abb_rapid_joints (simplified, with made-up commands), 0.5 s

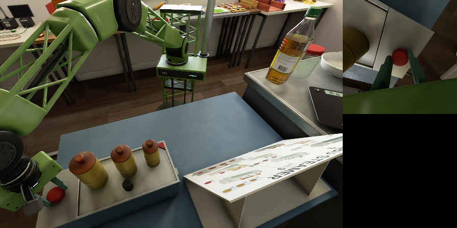R joints 9 55 54 0 71 -78, 1090 -159 1041, 0 0 -100, 94 -35 0, 38. Torso joints 652. Base. Camera 1161 184 1508, -68 -14 -72, -20 98 -1
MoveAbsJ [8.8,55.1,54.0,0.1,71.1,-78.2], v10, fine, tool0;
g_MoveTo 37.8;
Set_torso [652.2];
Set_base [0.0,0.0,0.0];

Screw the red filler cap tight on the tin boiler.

MoveAbsJ [8.8,55.2,53.8,0.2,71.1,-31.6], v10, fine, tool0;
g_MoveTo 32.2;
Set_base [0.1,-0.2,0.0];
